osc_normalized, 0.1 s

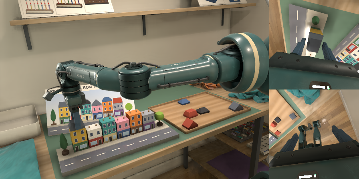R 347 -261 1098, 1 12 -99, -12 -99 -12, 110. L 235 742 912, 1 1 -100, 96 27 1, 55. Base. Camera -556 619 1290, 94 -13 -32, -16 -98 -7

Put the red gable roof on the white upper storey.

[0.000, 0.000, 0.000, 0.000, 0.000, 0.000, -1.00, 0.015, -0.076, 0.078, 0.000, 0.000, 0.000, 0.00, 0.000, 0.000, 0.000]
